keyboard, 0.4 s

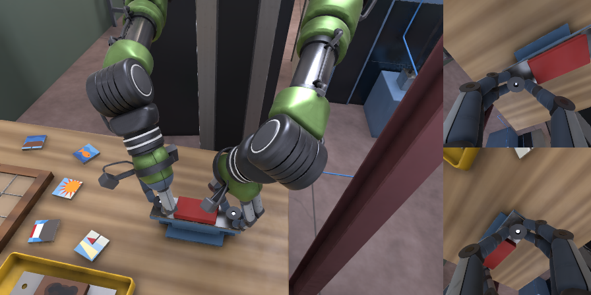R -103 482 302, 0 100 1, -57 -1 82, 21, tips 0 -20 145, 12 18 146, -12 18 146. L 39 483 281, 0 100 -1, -73 1 68, 20, tips 0 19 145, 12 -19 146, -12 -18 146. Base. Camera 558, 3 73 68, 100 -4 0

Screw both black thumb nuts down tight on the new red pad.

R> a1 r1 s1 e10 x15 thumb 0 -2 1 index 0 2 1 middle 0 2 0 L> e10 x15
